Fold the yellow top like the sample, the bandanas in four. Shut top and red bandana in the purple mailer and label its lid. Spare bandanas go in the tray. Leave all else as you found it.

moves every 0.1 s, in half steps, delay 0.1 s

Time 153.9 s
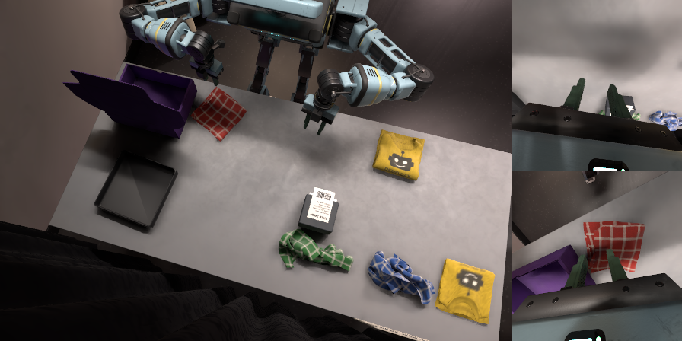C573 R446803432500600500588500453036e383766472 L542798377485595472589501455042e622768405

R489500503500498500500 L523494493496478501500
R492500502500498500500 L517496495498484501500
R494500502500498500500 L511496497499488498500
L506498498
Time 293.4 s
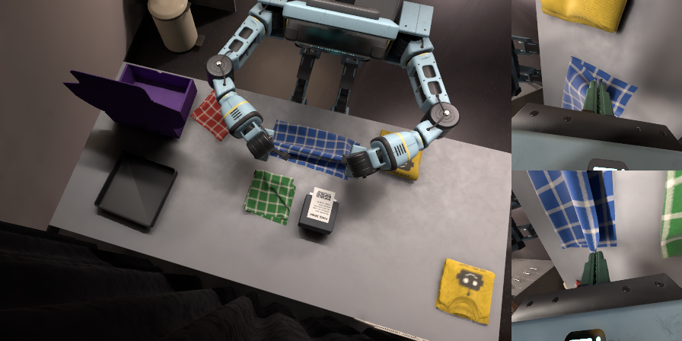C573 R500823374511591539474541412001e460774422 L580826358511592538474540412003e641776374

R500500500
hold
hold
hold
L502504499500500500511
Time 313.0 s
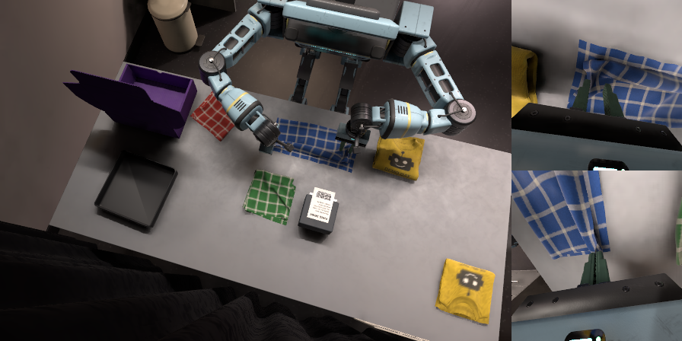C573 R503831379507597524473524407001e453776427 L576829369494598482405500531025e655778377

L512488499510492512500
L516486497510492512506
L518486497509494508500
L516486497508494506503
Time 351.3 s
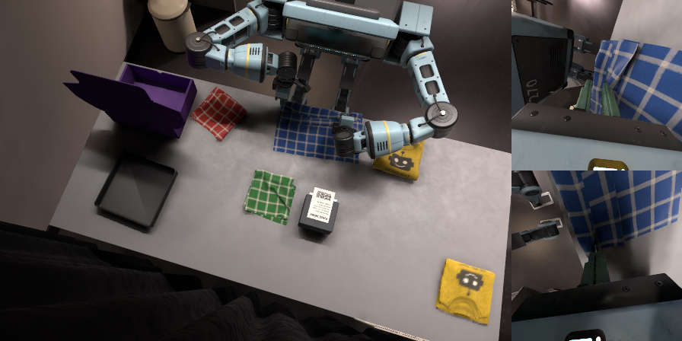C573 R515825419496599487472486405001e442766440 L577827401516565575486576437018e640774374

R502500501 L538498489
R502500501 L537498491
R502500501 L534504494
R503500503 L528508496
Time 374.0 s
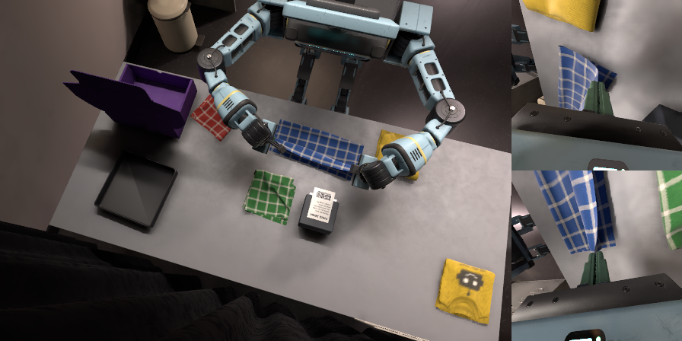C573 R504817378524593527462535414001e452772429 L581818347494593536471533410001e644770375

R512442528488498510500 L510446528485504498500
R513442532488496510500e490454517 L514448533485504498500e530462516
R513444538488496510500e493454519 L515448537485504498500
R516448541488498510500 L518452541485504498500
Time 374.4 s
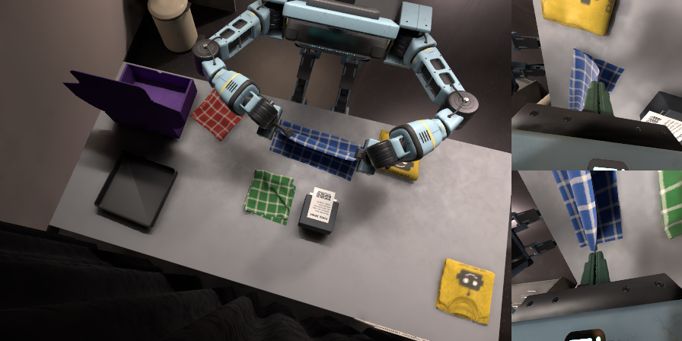C573 R507804384517597519462524411001e449764432 L583806353496597525468522408001e651763378

R517454543486498510500 L519456542483504499500
R518464547487498512500 L519464544483504499500
R518470549487498512500 L520470548483504499500
R521476552484498511500 L521474552481504499500
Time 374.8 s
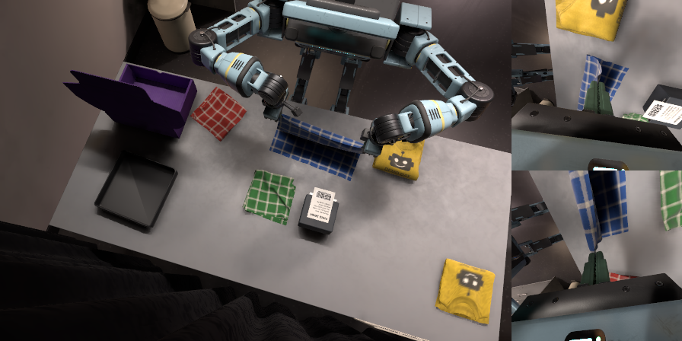C573 R511794393509599509462512408001e448756436 L587797362497599512466510407001e659757382

R523482556482500511500 L523478556479502500500
R523488558484500509500 L523486558479502500500
R523494556484500509500 L525494555481502499500e534486525
R520508553483500507500e500474515 L521504550484500503500e535492527
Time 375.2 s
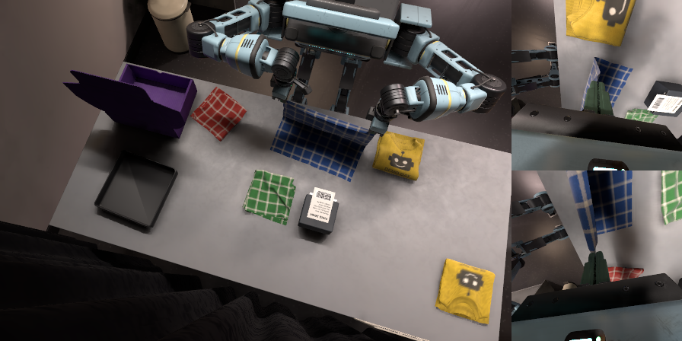C573 R515790405501600496462497407001e447750440 L592792374497600497464496407001e667754387

R519520551485500504500 L520512546485500504500
R517526545488500503500 L518518541487500504500
R515528535490500503500 L513518532490500503500
R509524524492500502500 L509518522494500502500
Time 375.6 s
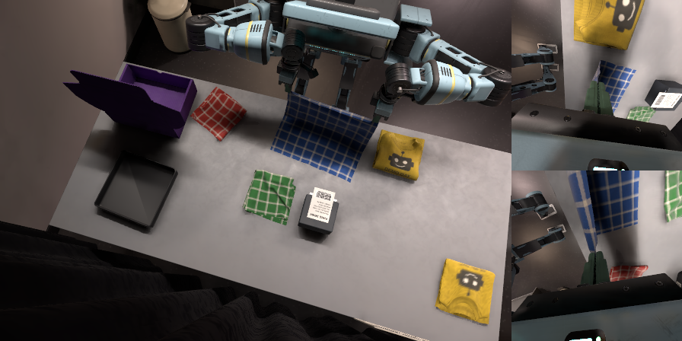C573 R520793416496599485462485409001e447746442 L596794385495599484464484408001e674754392

R505520517496498501500 L507514517494500502500
R503510510 L505508509
R501504504500500500500
hold
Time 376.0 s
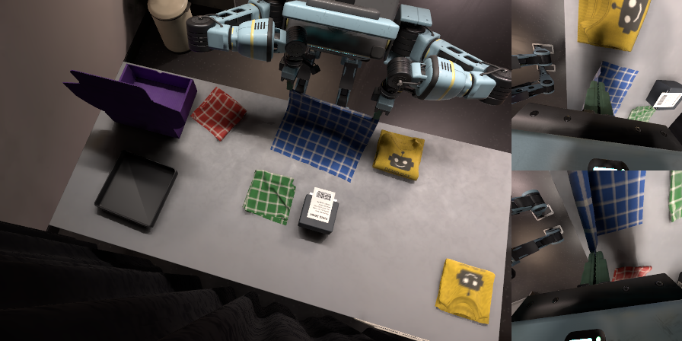C573 R521798420495598481463480409001e448746442 L598797388494598480464479409001e677755393

R500500500
hold
hold
R500500500499500502500
hold
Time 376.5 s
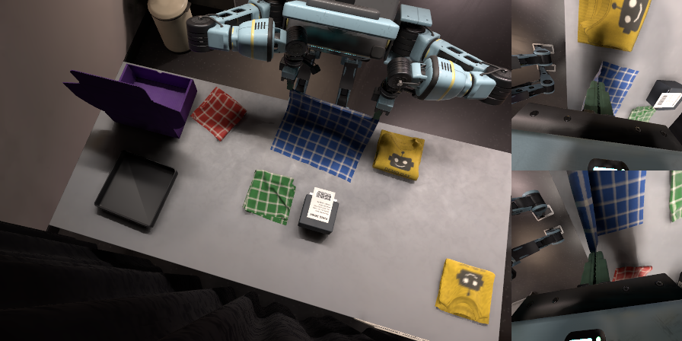C573 R521798420495598481463480409001e448746442 L598797388494598481464480409001e677755393

hold
hold
hold
R498496494502500499500 L498496492501500498500
R499490488504502499500 L497492484503500497500
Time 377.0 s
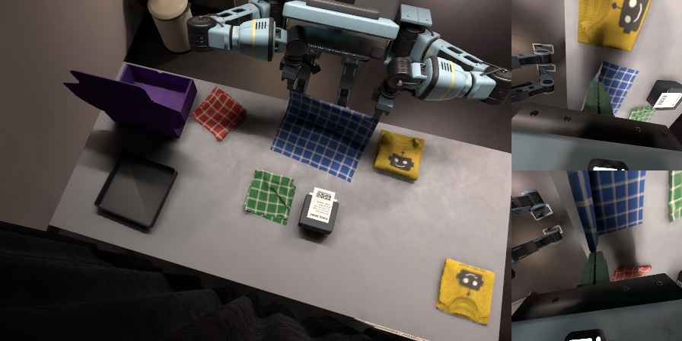C573 R521798420494598481463480409001e448746441 L598797388494598481464480409001e677755393

R496488480506502498500 L497490476506500498500
R497486474508502498500 L495488470508502498500
R495484468510502497500 L491486461511502495500
R493486462512502499500 L489488455513502494500e475494485
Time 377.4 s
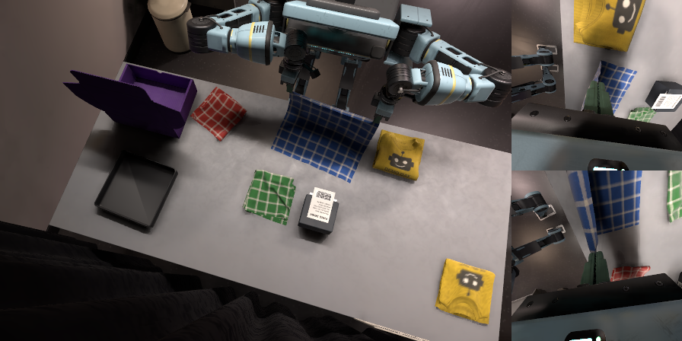C573 R521795415496599486462485409001e448747441 L597795383496599486463485408001e675755392

R488492458513502496500 L486494452513500496500e475496484
R487498456513500494500 L484498453514500498500e472498483
R483504455513500494500 L480504452514500498500
R480508454513502494500e500516492 L478510452514498498500
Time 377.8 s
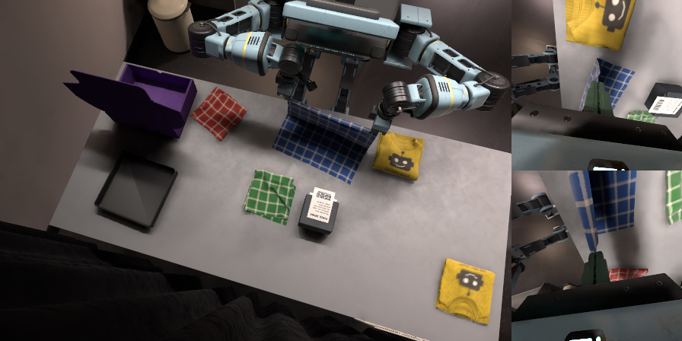C573 R518793406499600496461496408001e449750439 L594793372499600497462497407001e669754388

R480514452512502492500e500518492 L478516452515498500500
R480518452512500492500 L478516452515498500500
R478520454512500492500 L478518454515498500500
R478522454512502492500 L479522458515496500500
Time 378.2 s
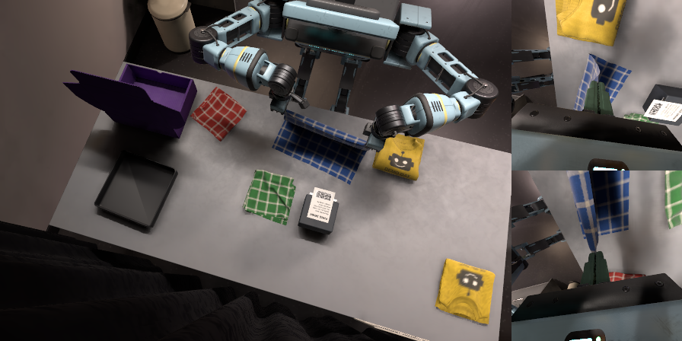C573 R514796396505600506460508409001e449754436 L589797362499600509464508407001e661756383

R479524456512502490500 L480526460515496502500
R482528459512502490500 L480528460515496502500
R484532461512502490500 L482532461515496502500
R485536463511504488500 L483536463515494502500e464518485
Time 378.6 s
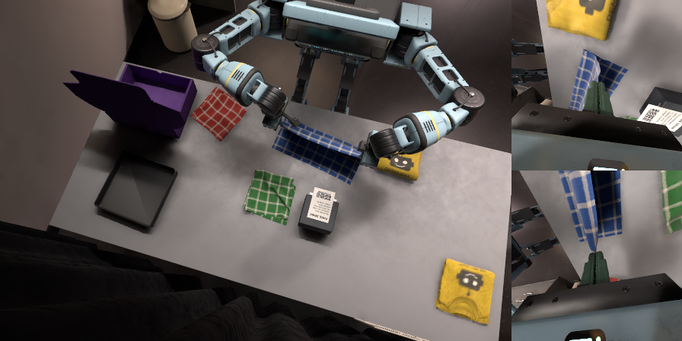C573 R509802387512598516460519410001e449760433 L585802353498598520466519408001e653760379

R486538467511504488500 L486540467515494502500e464520485
R485542471510502491500 L485540469513496502500e464526485
R488544472510502493500 L486544473513496502500e465526487
R490548474510504493500 L488548474513494500500
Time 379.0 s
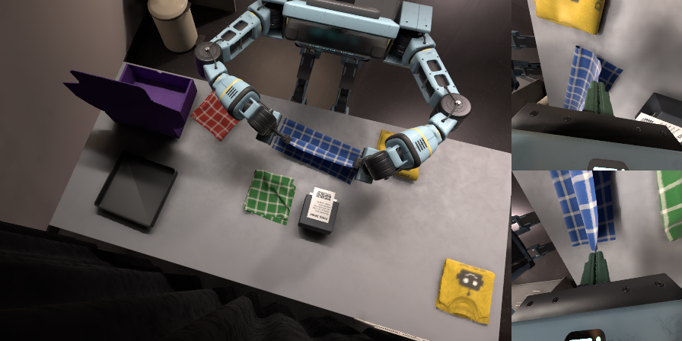C573 R506811380520595523460530413001e451767430 L581811346496595531469529409001e645765376

R491548478508504491500 L491550478513494500500
R491550484508502491500 L493550483511496501500
R494550487508502493500 L495550489509496502500
R497550490507502494500 L495550491509496502500
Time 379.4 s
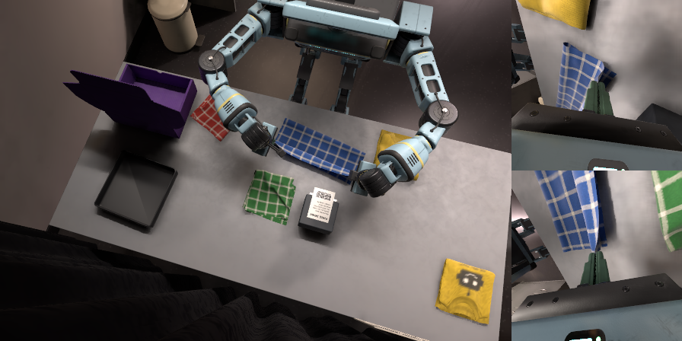C573 R504821375526592530460538417001e453774427 L580822341494592540472537411001e638772374

R498546494505502494500 L496546493508498500500
R497540497505502496500 L497540497506498500500
R498528499 L498530499504498501500
R500520500502502499500 L502520499
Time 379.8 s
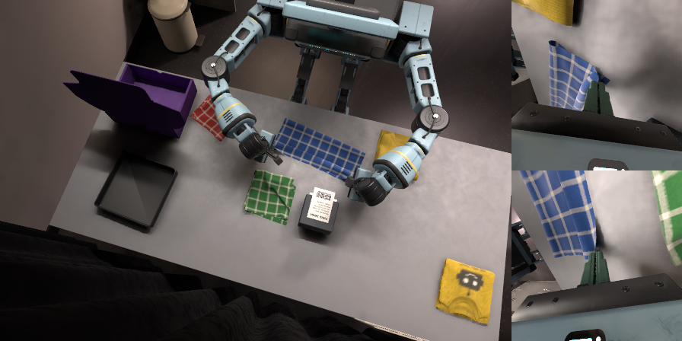C573 R503831374530589533460543419001e455780426 L579831340492589545474541413001e634778373

R502510499 L500510500502498499500
R500504500
hold
R500500500
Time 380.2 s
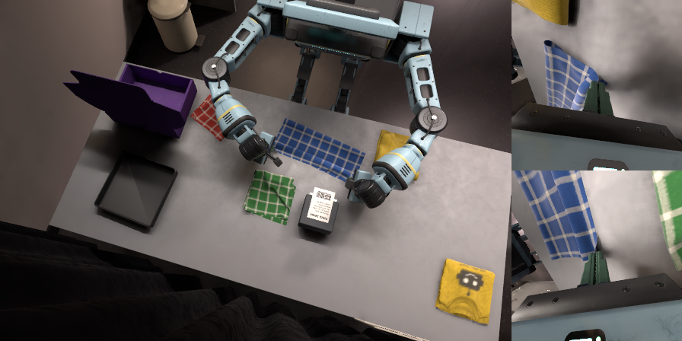C573 R504833374530589533460544419001e455781426 L579833340492589546475543413001e633780373

R500498500
R501492502 L501492502498502501500e507486502
R504482505498498501500 L504482505496502499500
R505472509496498501500 L505470509494502500500
R505464511495498504500e492472507 L505462511494502500500
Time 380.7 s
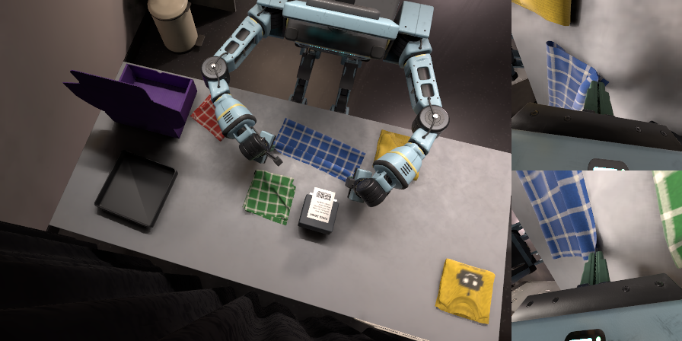C573 R504831374530590533460543419001e454780426 L579831341493589544474541413001e635778373

R506452515493498506500 L506452515492504500500
R508446519493498506500 L509446518489504499500
R509444522493498506500 L511444522489504499500
R509444524492496507500 L511444522489504499500
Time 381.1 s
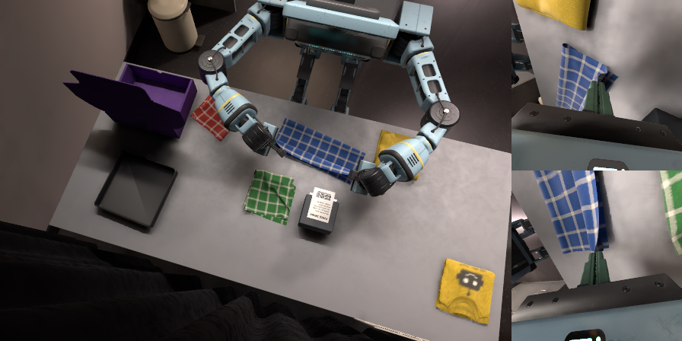C573 R505821377526592529460537416001e452774428 L581821344494592538472535411001e641772374

R511444524490496507500e492482509 L511446524487506500500e532464511
R512444526490498507500e492464515 L512444526487506500500e532460516
R512446528490498509500e494448516 L514442527485504498500
R513444530488498510500e498454513 L515442531485504498500
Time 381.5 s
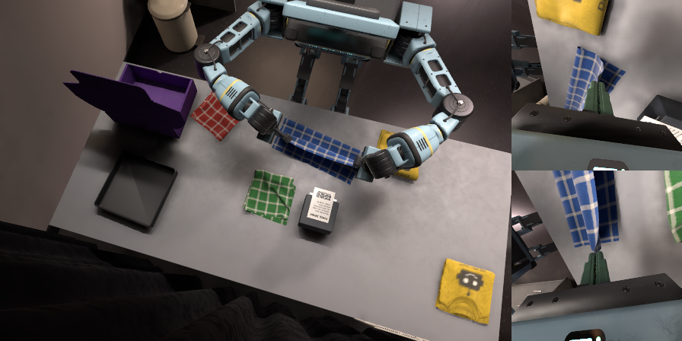C573 R508809383520595522460529413001e450768431 L583809349495595529469527409001e648765377

R513446532488498510500e498464513 L516446533485504498500
R514448533488498510500 L516450533485504498500
R517454537488496510500 L516454535485506498500
R518462541488496510500 L518462539485506498500
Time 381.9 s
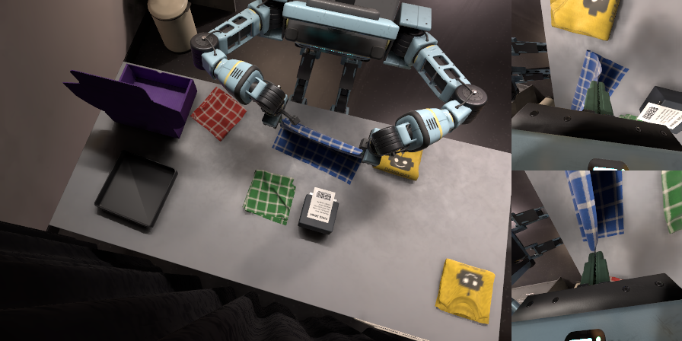C573 R511797390513598514460518410001e449758434 L586798356497598518466516407001e655758380

R519470544486498510500 L521470544483504499500
R520476548484500511500 L522476548479504500500
R521482552482500511500 L523480552479504500500e543482527
R523486552482498511500 L524486553479502500500
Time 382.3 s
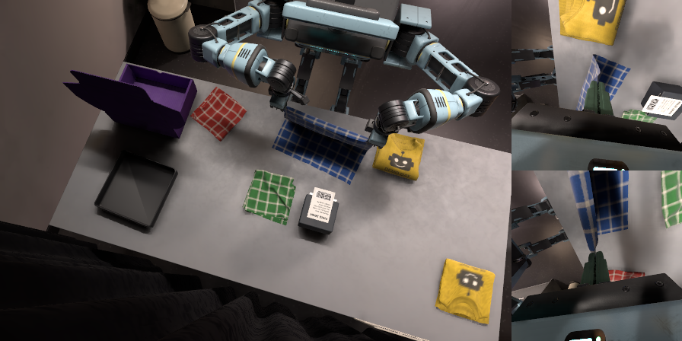C573 R515791399505600503460505408001e449752438 L590791365498600504463503407001e662754385

R523496552484498509500 L523496552482502501500
R523506550487500506500e503476512 L524506547486502502500
R520518546488500503500 L524518545488500503500
R519528544488500503500 L521526544488500503500
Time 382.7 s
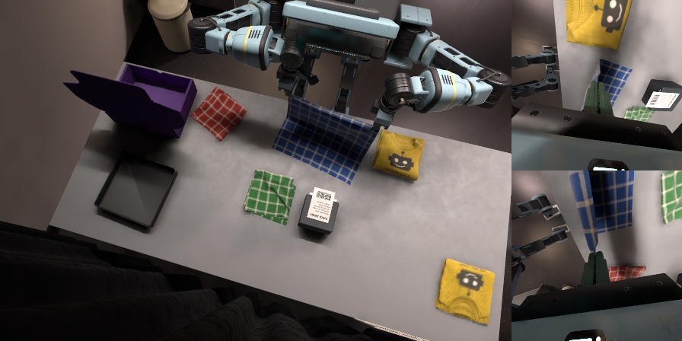C573 R520789410498600490461490409001e449746440 L595790376497599490462490408001e671753390

R516532539490500503500 L518532539490500503500
R514530533492500502500 L513532532492500502500
R509526524494500502500 L511528522494500502500
R507520517496500501500 L507520517496500501500
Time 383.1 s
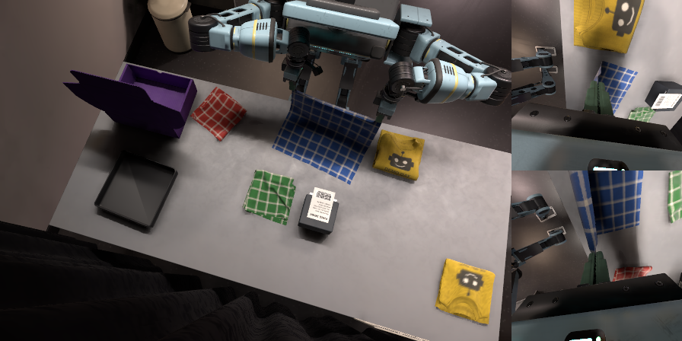C573 R524796419496598483461482410001e450745440 L599796385495598482462482409001e677756393

R503512510 L505510509
R501504504
hold
hold
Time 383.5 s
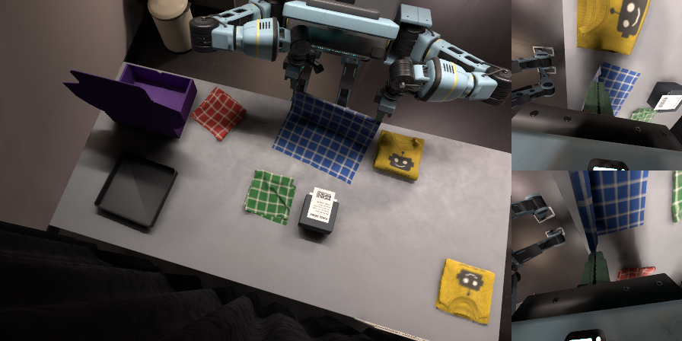C573 R525798421495598481461480410001e451745439 L600799387494598481462480410001e679757394

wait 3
L500500500498500501500
hold
R499500498 L499502498500500500500e501496502
R500502494502500499500 L500502492504500499500e498496501
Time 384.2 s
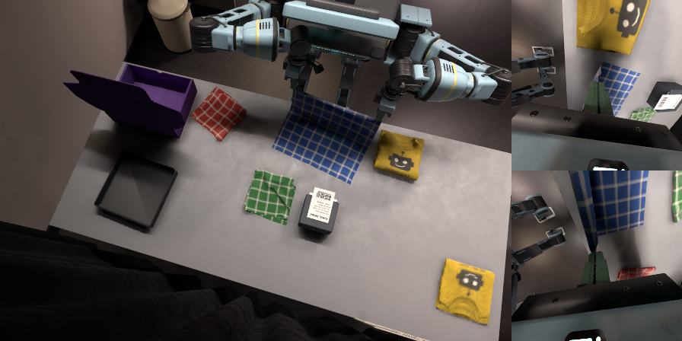C573 R525798421495598481461481410001e451745439 L600799387494598480462479410001e679757394

R499502490506500498500 L497504484506500498500
R500504485510502497500 L495506476510500497500
R500506479513502496500 L495508468514502498500
R498510473517502493500 L493512462518502497500
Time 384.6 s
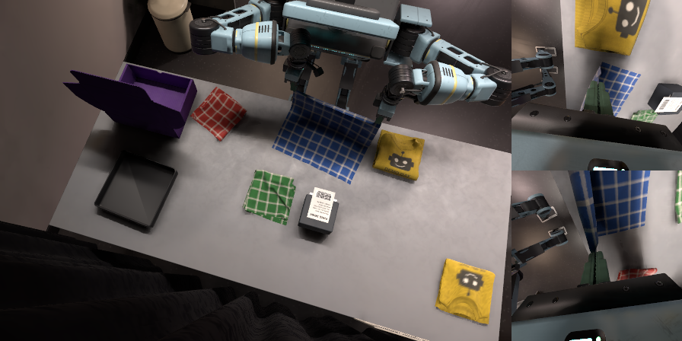C573 R525799419497599485460485410001e450747439 L600799384495599485462484409001e678757393

R495514470518504491500 L490516459520500496500
R493516469519504492500e494522493 L488518458520500498500
R491516469517504493500 L486520458520500498500
R490520467514502492500 L486522460516500499500
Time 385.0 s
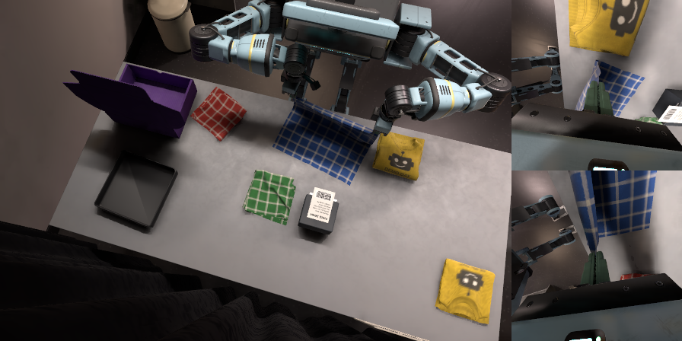C573 R524802413502600499458500409001e449752437 L598803376497600500461499408001e674760389

R486524467512502490500 L485526463515498500500
R484528467510502491500 L484530465513496500500e474510483
R484530467510502493500 L482532466513496500500e477510484
R484534467510502493500 L482534466513496500500e472516481
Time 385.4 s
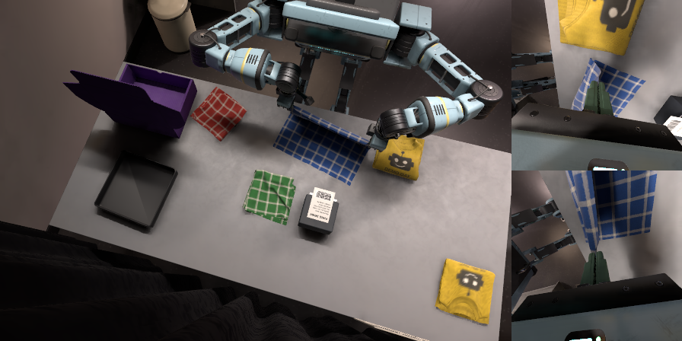C573 R521807406509599508457511411001e448759436 L594808367497599512463510408001e668763385

R482536466510502491500 L482536468513496500500e472520481
R481538464510502491500 L480536468513496502500e470520482
R481536464510502493500 L480534468513496502500e470520482
R482536466512502492500 L482536468515496500500e463522482
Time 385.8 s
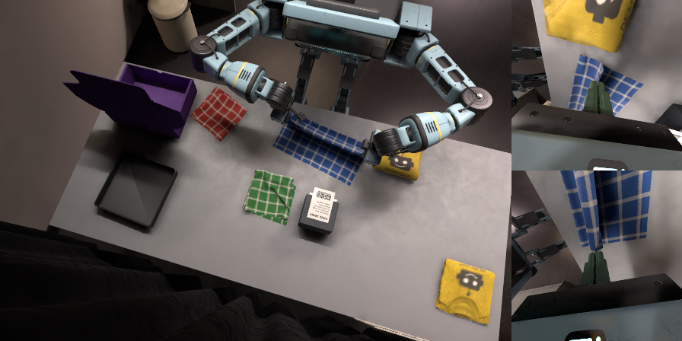C573 R517814398515598516456521412001e447765435 L590816360496598522465519408001e662766381

R481534464510502491500 L482534466513496500500e461520482
R481534464510502491500 L480532466513496500500e460516485
R481530464508502493500 L480530466513494500500
R481530464508502493500 L481530464511494501500
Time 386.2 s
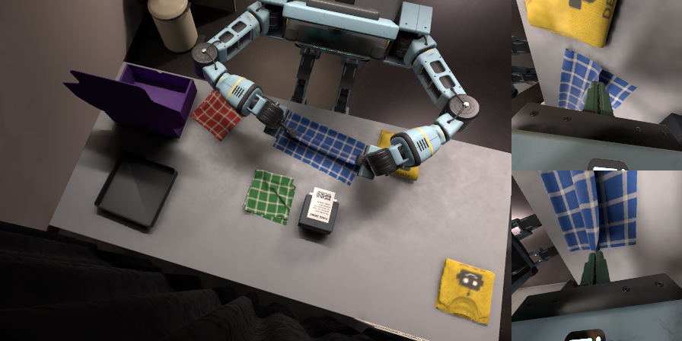C573 R513822390522595524457531415001e447772433 L587823353495595532468529410001e653771377

R481534464508502493500 L481532464511496501500
R483528463508502493500 L481526464509496502500
R484526465507502494500 L482524466508496500500
R485524471507504494500 L483520470508496500500
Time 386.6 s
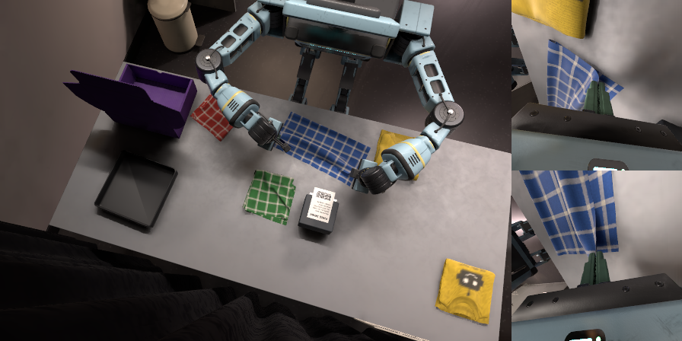C573 R509828383527592530458539418001e450776430 L582829345493592539471536411001e643775374

R489520476505502496500 L485518477508496500500
R491514482503502497500 L491514482
R494508487 L494508487502498501500
R496504495502500499500
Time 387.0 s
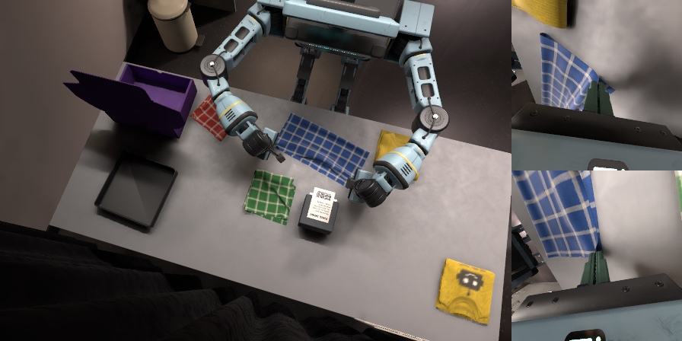C573 R506833377531589533458544421001e453780427 L580833339492589544473541413001e634779373

hold
R500500500 L500500500
hold
hold
L499502496499500502500
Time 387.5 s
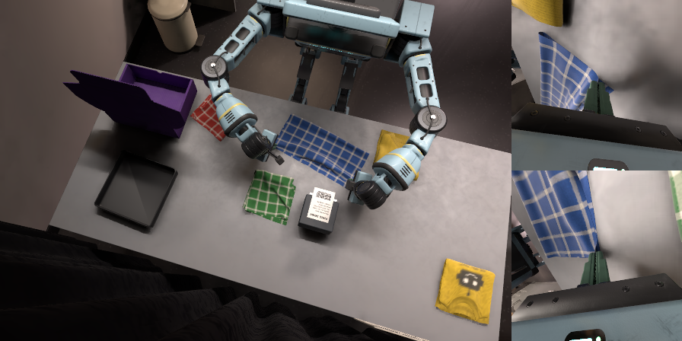C573 R506833376531589534458545421001e454780426 L579834339491589544473541413001e633779373

R500502500500502500500 L496502493496500507500
R500504500 L495502489495500510500
R500504500502504499500 L492502488493500510500
R500504500 L492504488491500511500
